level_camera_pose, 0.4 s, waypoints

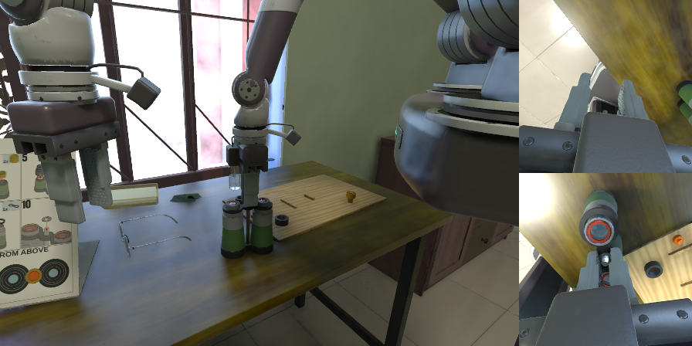R -15 256 573, 1 100 0, -28 0 96, 14. L -205 157 324, 1 100 0, 23 0 97, 36. Base. Camera 382, 1 33 94, 100 -3 0
R496564393501600500472500596014 L449539331501600500523500597036 B500500500

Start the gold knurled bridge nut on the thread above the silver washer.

R496564393501600500472500596028
